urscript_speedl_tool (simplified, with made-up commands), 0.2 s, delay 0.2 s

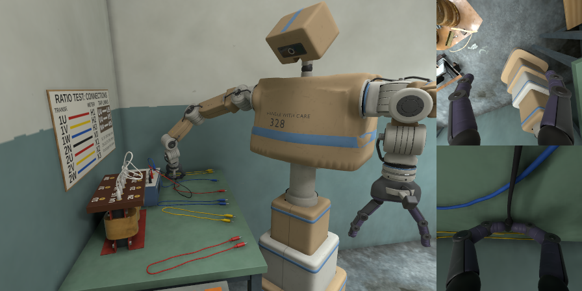R -273 531 1370, -7 84 55, -99 0 -13, 7, tips 0 -14 129, 0 10 130. L 391 349 497, 0 100 0, -96 0 28, 126, tips 0 75 146, 0 -74 147. Base. Camera 531, -1 23 97, 100 3 0

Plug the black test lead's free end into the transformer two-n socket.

right: speedl(in_tool([-0.012, -0.001, -0.021, 0.00, 0.00, 0.00]), a=5)
right: rq_move(255)
right: set_thumb([0.000, 0.010, -0.005])
right: set_index([0.000, -0.010, -0.010])
left: speedl(in_tool([0.000, 0.000, 0.000, 0.00, 0.00, 0.00]), a=5)
left: rq_move(0)
left: set_thumb([0.000, 0.000, 0.000])
left: set_index([0.000, 0.000, 0.000])
set_base([0.000, 0.000, 0.00])
